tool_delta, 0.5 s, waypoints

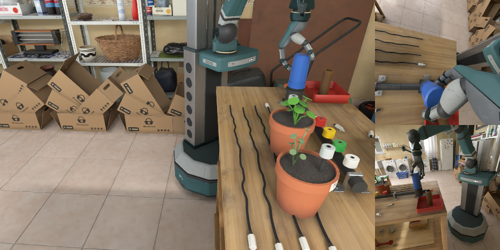R 384 254 867, 45 80 -40, -59 60 54, 64, tips 15 4 124, 21 82 125, 4 83 125. Base. Camera 1249, -1 50 87, 100 1 0

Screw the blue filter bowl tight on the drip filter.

R498500501501521528485t500519499i499488499m500491499 B500500500
